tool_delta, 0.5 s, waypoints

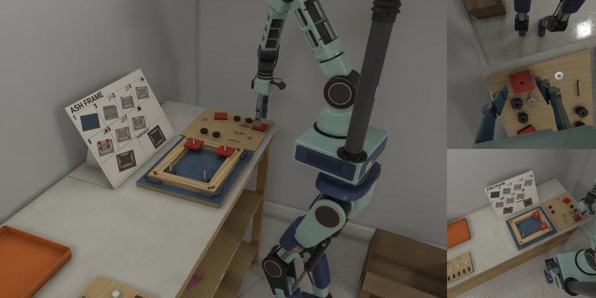R 186 723 1517, 0 100 0, -37 0 -93, 72. Base. Camera 772, 2 50 86, 100 -4 0

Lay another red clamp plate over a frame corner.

R498501526500500501500 B500500500
